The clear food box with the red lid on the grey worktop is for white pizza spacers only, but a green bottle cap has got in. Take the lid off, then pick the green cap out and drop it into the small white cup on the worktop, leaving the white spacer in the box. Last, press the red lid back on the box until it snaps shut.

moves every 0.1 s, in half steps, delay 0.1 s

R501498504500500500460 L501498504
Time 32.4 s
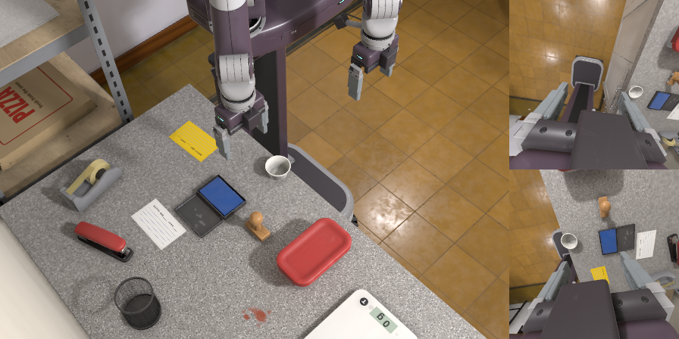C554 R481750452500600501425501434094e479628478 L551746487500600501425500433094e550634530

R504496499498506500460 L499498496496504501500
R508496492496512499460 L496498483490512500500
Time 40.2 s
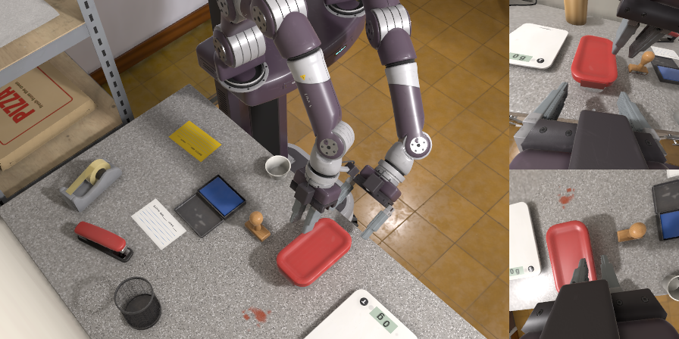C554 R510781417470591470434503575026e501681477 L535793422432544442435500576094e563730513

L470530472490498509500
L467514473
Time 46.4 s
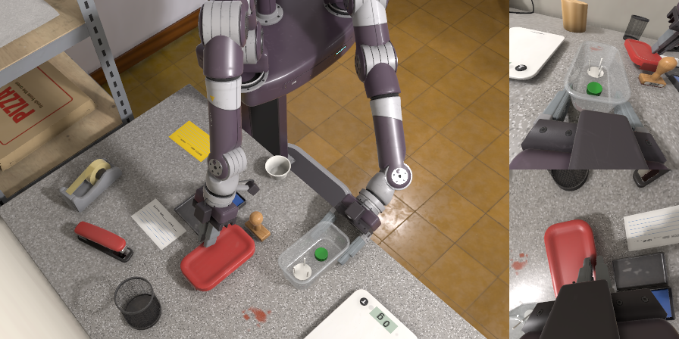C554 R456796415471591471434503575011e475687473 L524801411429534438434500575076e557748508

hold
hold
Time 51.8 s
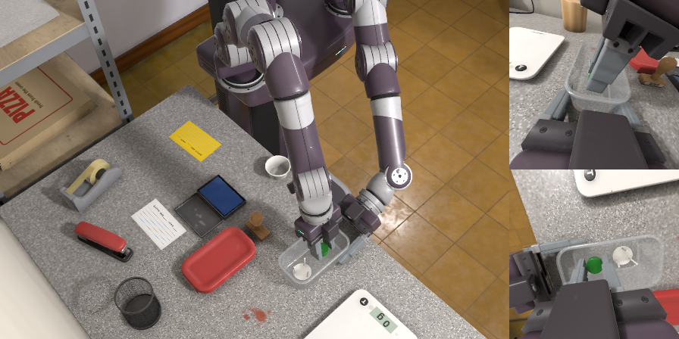C554 R523794409512598487426500432029e498688461 L524801411429534438434500575076e557748508

R489428532505508503500
R477442557509514504500
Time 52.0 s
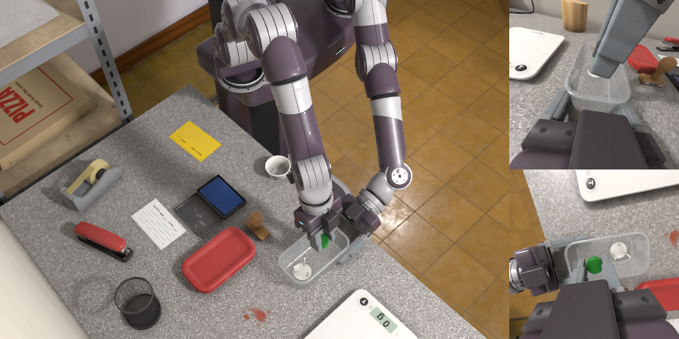C554 R523785411512598487425500433029e497683465 L524801411429534438434500575076e557748508

R468468580512520505500
R461488598514526507500
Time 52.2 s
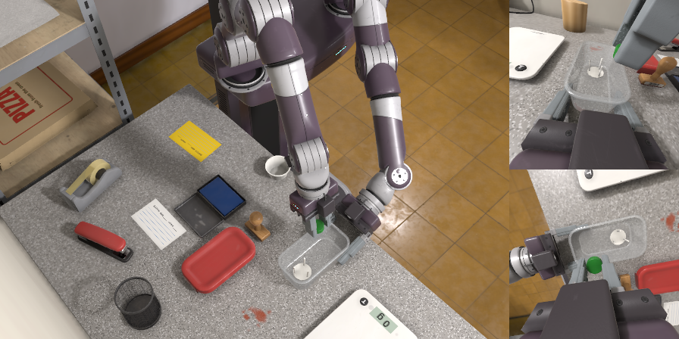C554 R518779420508599490420501440029e494675473 L523801411429534438434500575076e557748508

R459496607516526508500
R457498610518526508500
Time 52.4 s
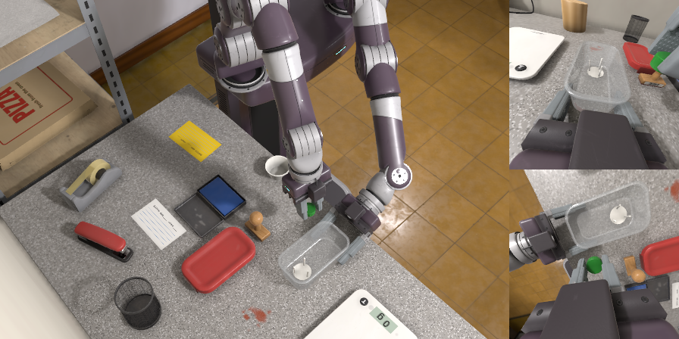C554 R515779429506600493415501447029e493673476 L523801411429534438434500575076e557748508

R457496608516526508500
R457496610516528508500
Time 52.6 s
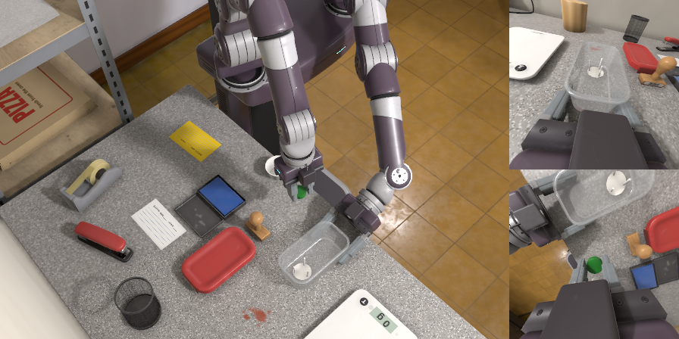C554 R510779440503600499410502456029e491670481 L523801411429534438434500575076e557748508

R459498609516526508500
R460500605516524508500
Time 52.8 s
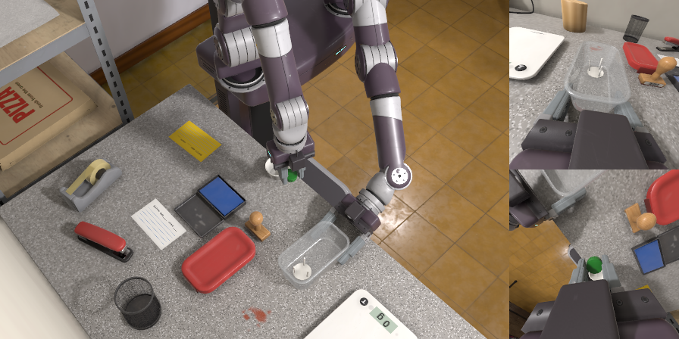C554 R505779452500600504406501465029e489667487 L523801411429534438434500575076e557748508

R469506582512518505500
R478512559507510502500
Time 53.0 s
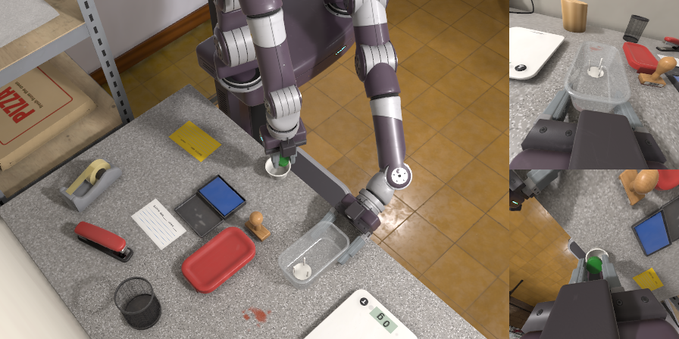C554 R500780464498600509403500474029e487665494 L523801412429534438434500575076e557748508

R488510534504506501500
R497502513502502501500
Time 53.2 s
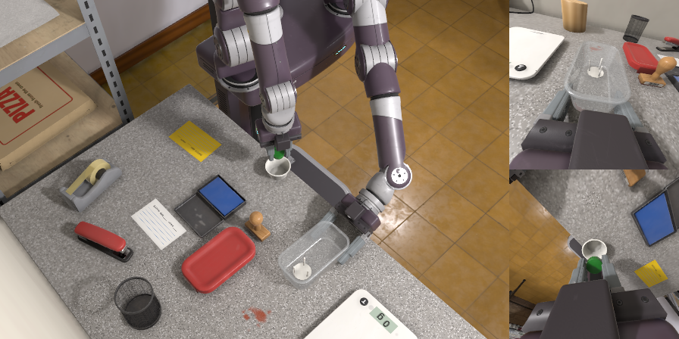C554 R498781467498599511403500476029e486664494 L523801412429534438434500575076e557748508

hold
hold
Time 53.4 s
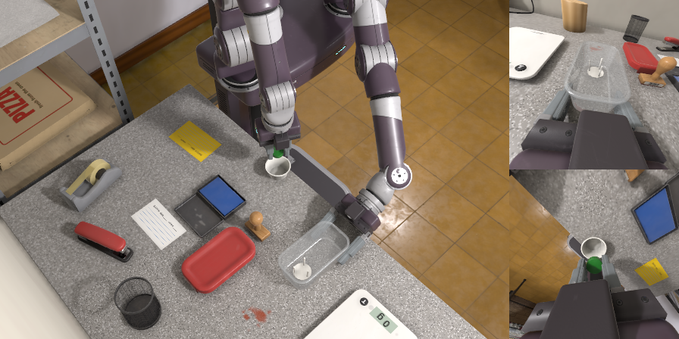C554 R498781467497599512403500477029e486664494 L523801411429534438434500575076e557748508

R500518506
R500538508
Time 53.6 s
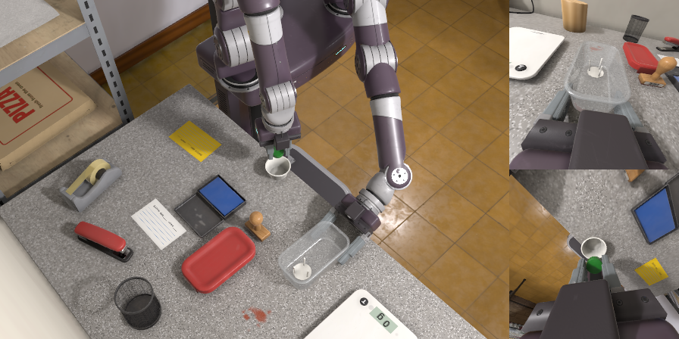C554 R498783468497599512403500477029e487665493 L523801412429534438434500575076e557748508

R500540506
R500536508
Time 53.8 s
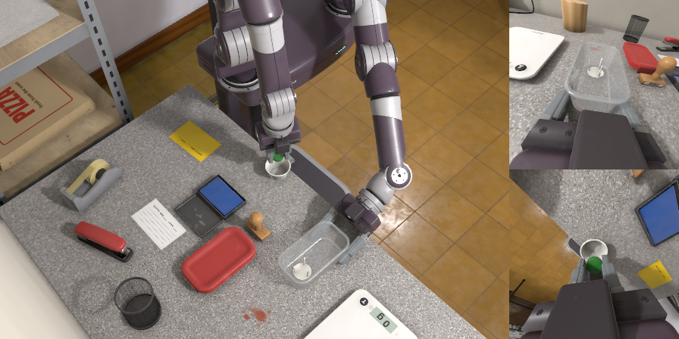C554 R498787468497599512403500477029e488667491 L524801411429534438434500575076e557748508

R500528506
R499520504500500500510
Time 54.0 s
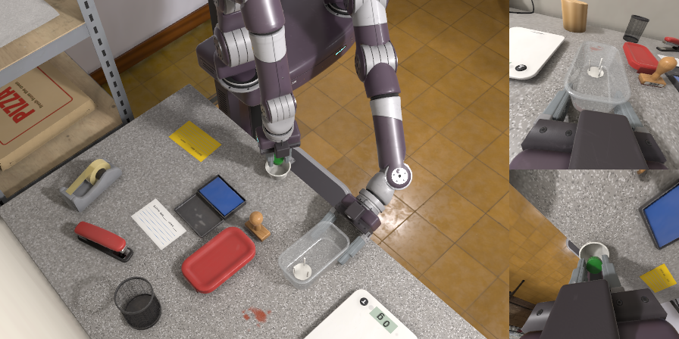C554 R498791469497599512403500477029e489669487 L524801411429534438434500575076e557748508

R501510504500500500509
hold
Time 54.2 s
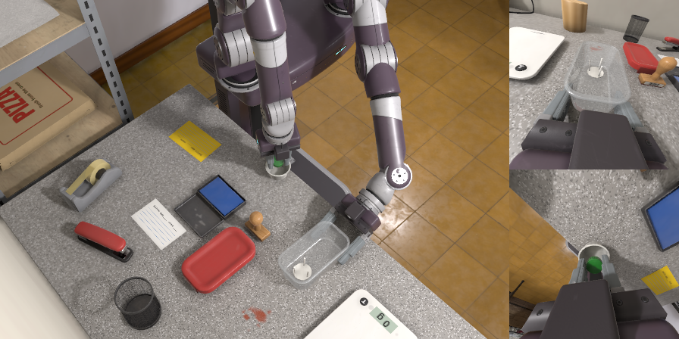C554 R498793469497599512403500477039e490671485 L524801411429534438434500575076e557748508

hold
hold
R499498502
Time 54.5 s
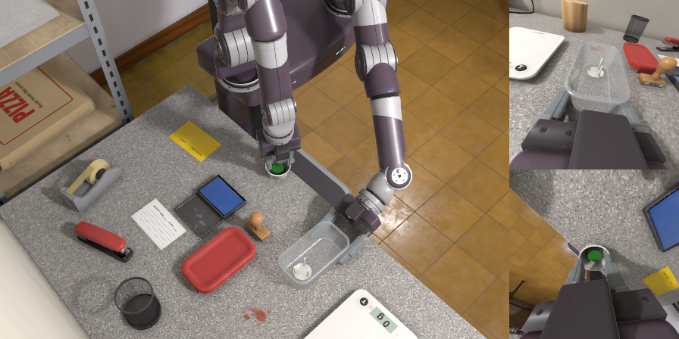C554 R498793469497599512403500477038e490671485 L524801411429534438434500575076e557748508

hold
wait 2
R497470497
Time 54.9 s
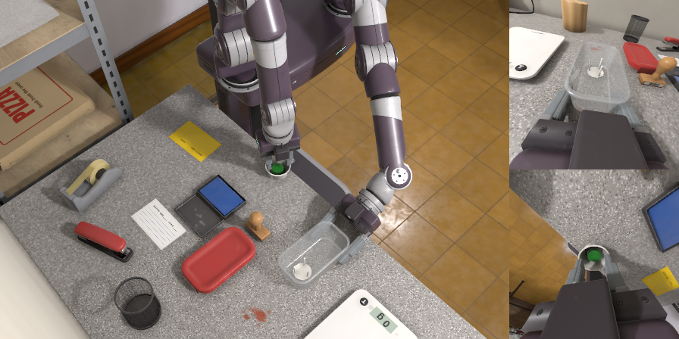C554 R498793469497599512403500477038e490671485 L524801411429534438434500575076e557748508

R491442488498502500485
R477434475494510501500
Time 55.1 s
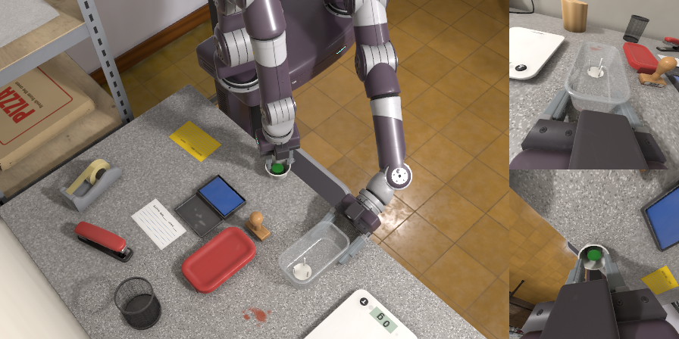C554 R498790468497599512403500477038e489669487 L524801411429534438434500575076e557748508

R468438461490518502500
R461462452486526503500
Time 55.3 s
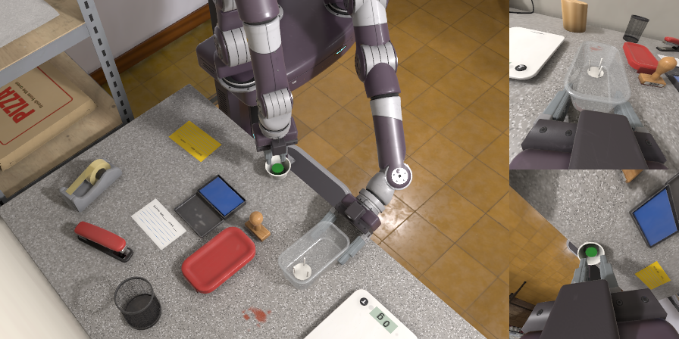C554 R496783465497599510402499480023e486665492 L524801411429534438434500575076e557748508

R461488450485532506500
R463500450483532506500
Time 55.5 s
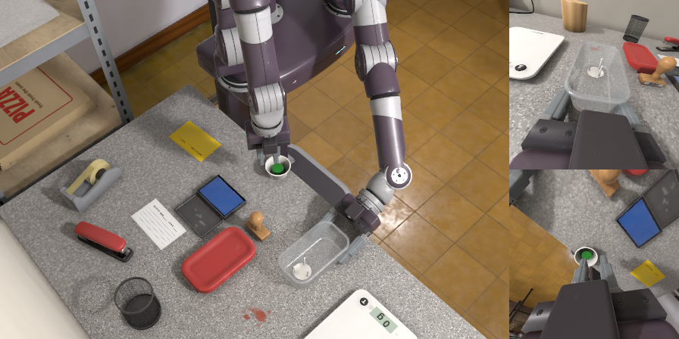C554 R492779460497600505401498489023e483664495 L523801412429534438434500575076e557748508

R463500450483532506500
R461500450483532504500
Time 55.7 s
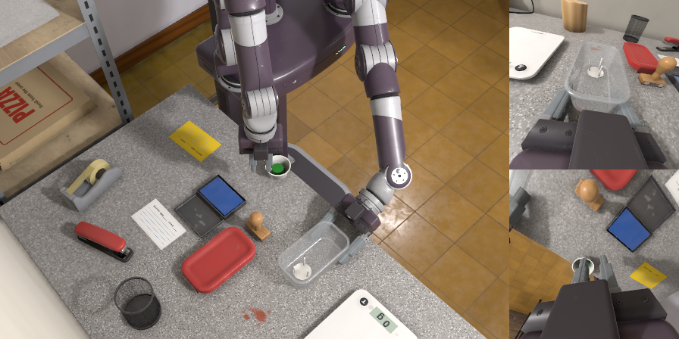C554 R488779454496600500400496502023e482664493 L523801411429534438434500575076e557748508

R459500450481532505500
R459498452481532507500
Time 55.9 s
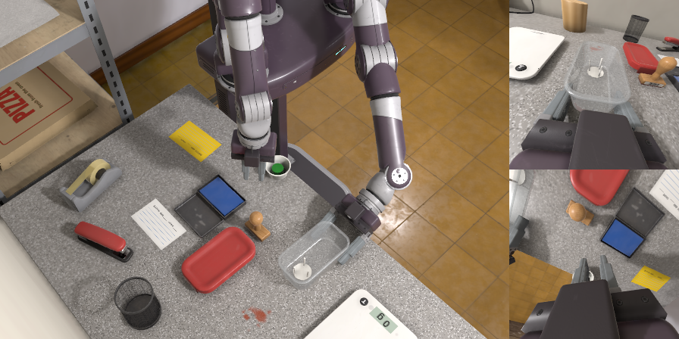C554 R483779448494600494401495514023e481665491 L524801411429534438434500575076e557748508

R461498452483532506500
R461500450483532504500
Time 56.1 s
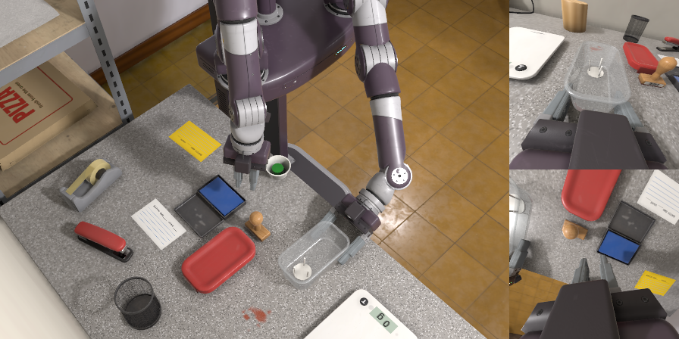C554 R478779441490599487405494529023e479667489 L524801411429534438434500575076e557748508

R459500450481532505500
R459498452481532507500
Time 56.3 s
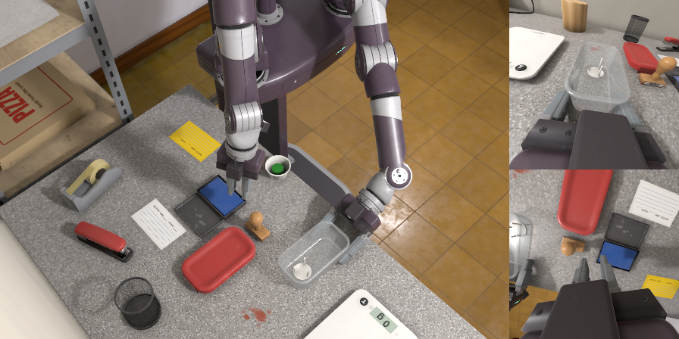C554 R475780437488598484408495538023e479667487 L524801411429534438434500575076e557748508

R461498452483532506500
R461498452483534504500
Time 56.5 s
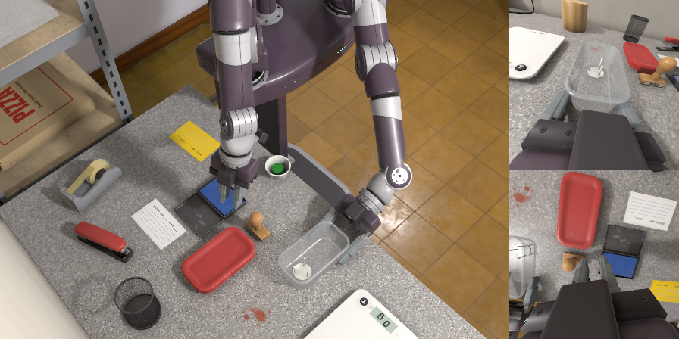C554 R469780430482596478415496552023e478670484 L524801411429534438434500575076e557748508

R460502454481532505500
R460520454483530504500e494534468
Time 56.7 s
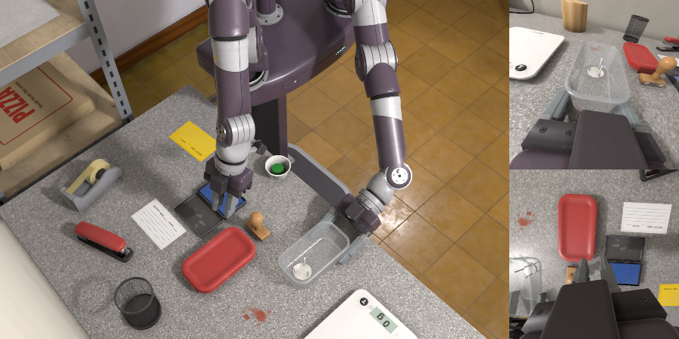C554 R466780425479595476420498560023e477671483 L524801411429534438434500575076e557748508

R463538460484528504500e493542454
R477548473488520503500
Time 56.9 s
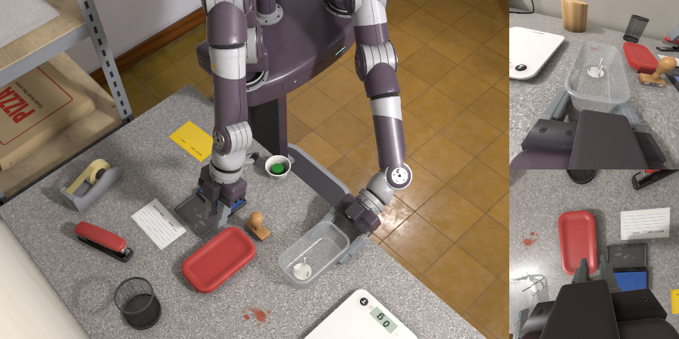C554 R462782420475593473428501569023e476675480 L524801412429534438434500575076e557748508

R491544490
R498526500496502501500
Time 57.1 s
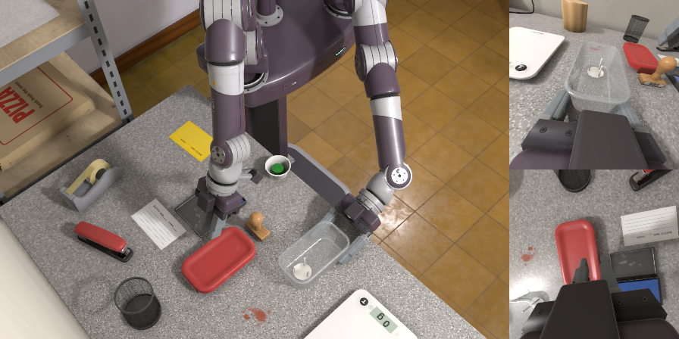C554 R459788416471591471434503575023e476680475 L524801411429534438434500575076e557748508

hold
hold
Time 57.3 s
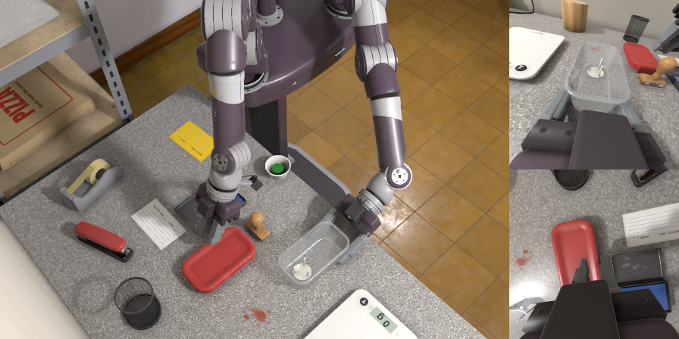C554 R458791416471591470434503575023e476683474 L524801411429534438434500575076e557748508

hold
R493512498
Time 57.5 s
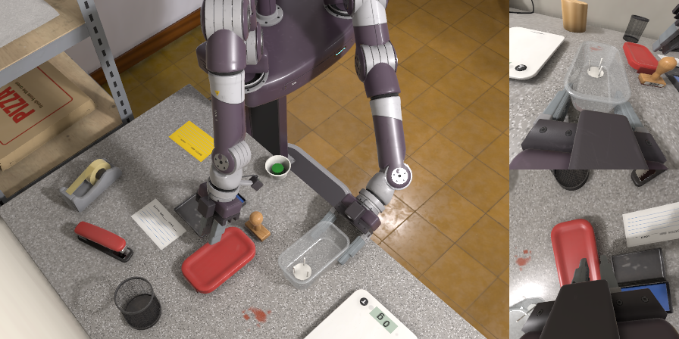C554 R458791416471591470434504575023e476683475 L524801411429534438434500575076e557748508

R486526493500502500500
R489526497
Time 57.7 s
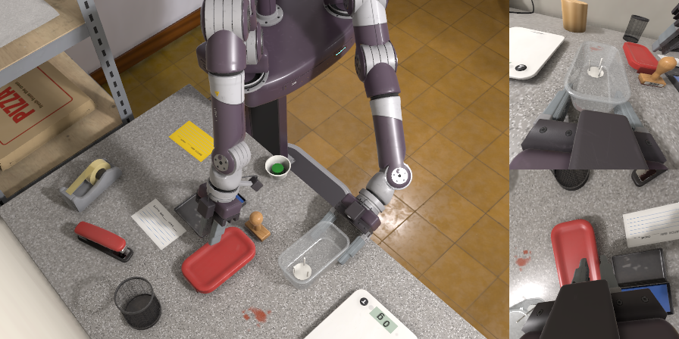C554 R457793415470591470434504575023e475685472 L524801412429534438434500575076e557748508

R496518501
R500506502
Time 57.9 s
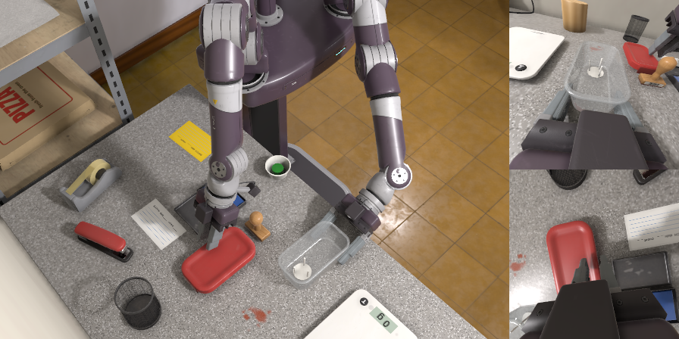C554 R456796415470591470435504576023e475687472 L523801411429534438434500575076e557748508

R501500504
hold
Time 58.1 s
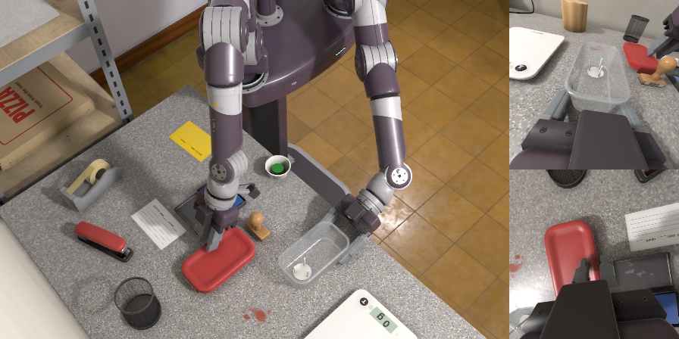C554 R456797415470591470435504576023e475688472 L524801411429534438434500575076e557748508

R501500504500500500477
hold
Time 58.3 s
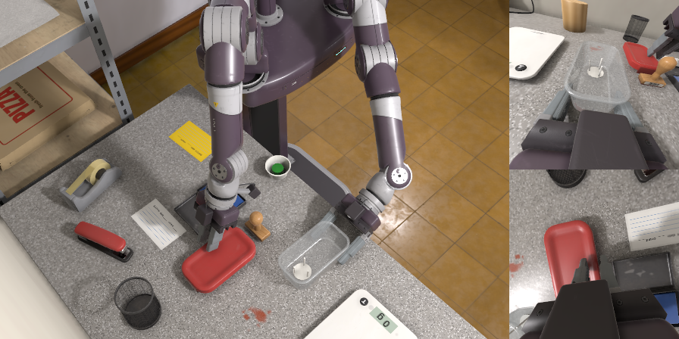C554 R456797415470591470435504576023e475688472 L524801411429534438434500575076e557748508

hold
R499500502
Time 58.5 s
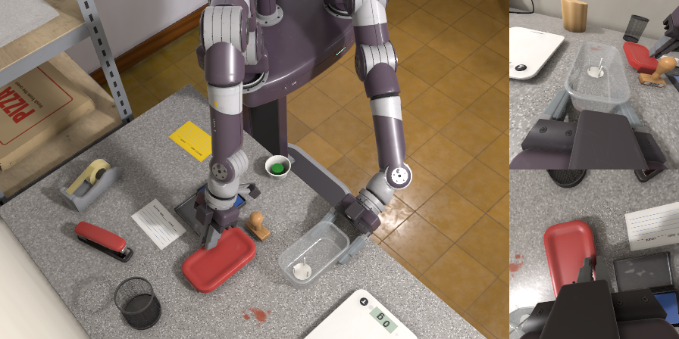C554 R456797415470591470435504576011e475688472 L524801411429534438434500575076e557748508

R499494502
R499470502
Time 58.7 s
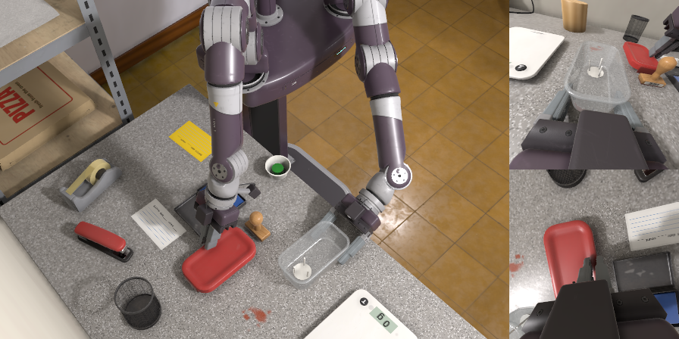C554 R456797415470591470435504576011e475687472 L524801411429534438434500575076e557748508

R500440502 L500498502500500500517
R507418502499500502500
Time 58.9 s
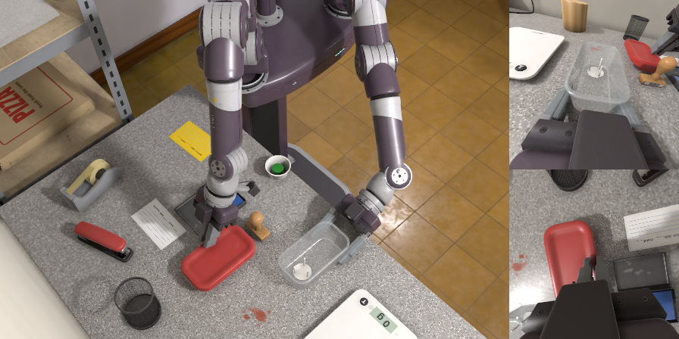C554 R456793415470591470435504576011e475686472 L523801411429534438434500575079e557748508

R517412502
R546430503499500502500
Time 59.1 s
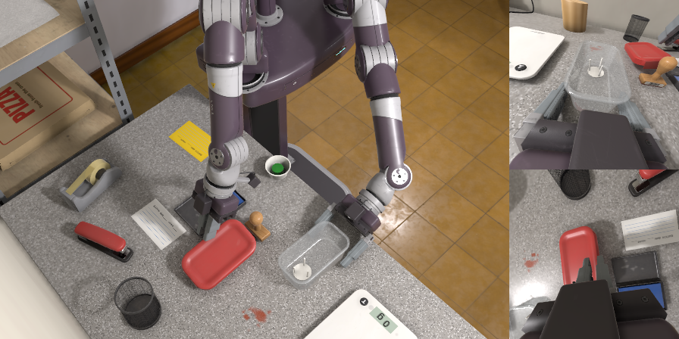C554 R457783415470590469435504576004e476680476 L524802411429535438434499575093e557749508

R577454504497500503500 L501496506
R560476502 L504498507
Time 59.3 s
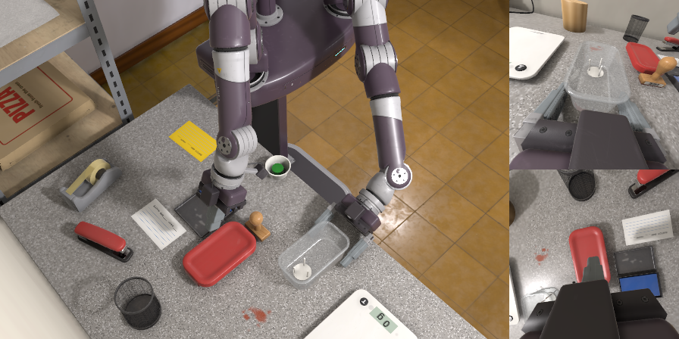C554 R464777415469590468435504576000e478675480 L524801411429535438434499575093e557748508

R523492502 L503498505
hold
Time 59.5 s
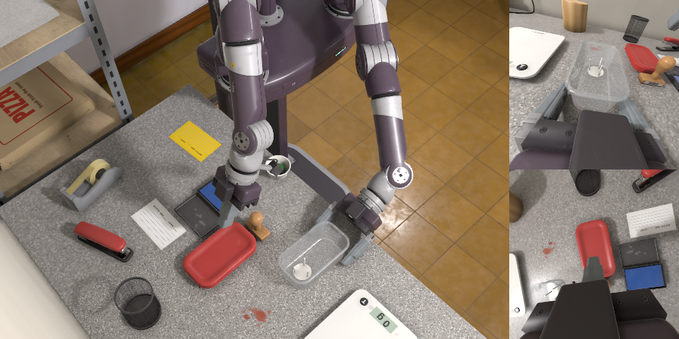C554 R469775415468589468435504576000e481674482 L524801412429534438434499575093e558748508

R499498502500500500524
R489508507 L514496515
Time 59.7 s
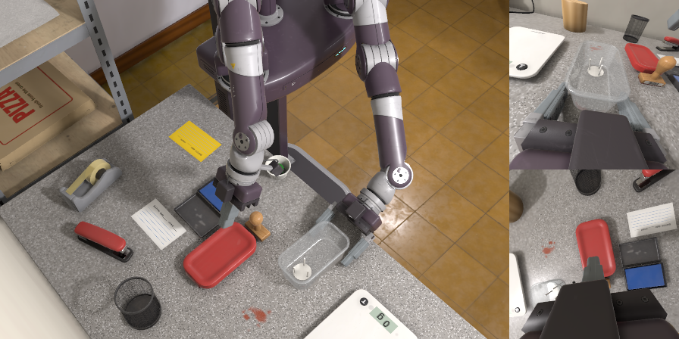C554 R469775415468589468435504576000e481674482 L524801412429535438434499575093e558748508

R476524512501498498500 L535496534
R463538517 L550488545501498498500
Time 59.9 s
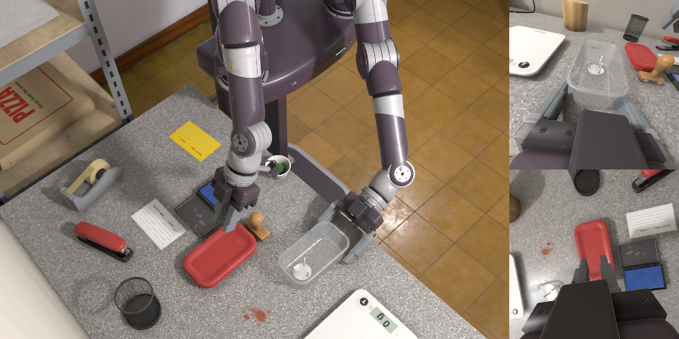C554 R467777415468589468435504576024e481674482 L526801414429535438434500575093e558747509

R453550520501496498500 L559480547505496495500
R459554516501496498500 L558464543512490489500
